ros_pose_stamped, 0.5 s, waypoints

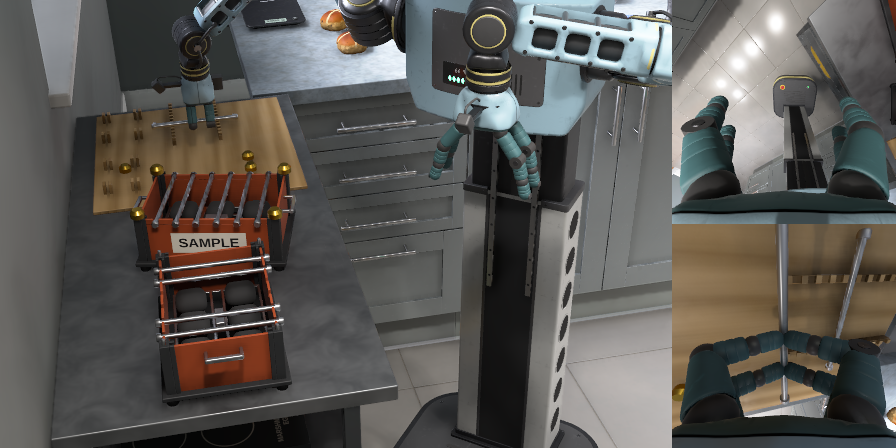R 17 -681 51, -16 -14 -98, -75 -63 21, 0, tips 19 -7 107, 19 7 107, -19 7 107, -19 -7 107. L 397 109 296, 0 0 -100, 0 -100 0, 112, tips 19 66 131, 19 -66 131, -19 -66 131, -19 66 131. Base. Camera 1554 549 960, -74 -44 -51, -49 87 -4
right_pose: {position: {x: 0.0173, y: -0.6814, z: 0.0506}, orientation: {x: 0.902, y: -0.419, z: -0.045, w: 0.097}}
right_gripper: {position: 0.0000}
right_thumb: {thumb_x: 0.0186, thumb_y: -0.0073, thumb_z: 0.1070}
right_index: {index_x: 0.0186, index_y: 0.0069, index_z: 0.1072}
right_middle: {middle_x: -0.0186, middle_y: 0.0070, middle_z: 0.1070}
right_ring: {ring_x: -0.0186, ring_y: -0.0070, ring_z: 0.1071}
left_pose: {position: {x: 0.3966, y: 0.1087, z: 0.2962}, orientation: {x: -1.000, y: 0.000, z: 0.001, w: 0.001}}
left_gripper: {position: 0.1117}
left_thumb: {thumb_x: 0.0186, thumb_y: 0.0661, thumb_z: 0.1310}
left_index: {index_x: 0.0186, index_y: -0.0661, index_z: 0.1310}
left_middle: {middle_x: -0.0186, middle_y: -0.0661, middle_z: 0.1310}
left_ring: {ring_x: -0.0186, ring_y: 0.0661, ring_z: 0.1310}
base: {forward: 0.0000, left: 0.0000, turn_left: 0.000}

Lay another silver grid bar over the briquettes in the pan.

right_pose: {position: {x: 0.1784, y: -0.5523, z: 0.1143}, orientation: {x: 0.904, y: -0.422, z: -0.029, w: 0.068}}
right_thumb: {thumb_x: 0.0186, thumb_y: 0.0006, thumb_z: 0.1008}
right_index: {index_x: 0.0186, index_y: -0.0058, index_z: 0.0969}
right_middle: {middle_x: -0.0186, middle_y: -0.0064, middle_z: 0.0954}
right_ring: {ring_x: -0.0186, ring_y: 0.0060, ring_z: 0.0960}
left_pose: {position: {x: 0.3972, y: 0.1084, z: 0.2960}, orientation: {x: -1.000, y: 0.000, z: 0.001, w: 0.000}}
base: {forward: -0.0001, left: -0.0001, turn_left: 0.000}
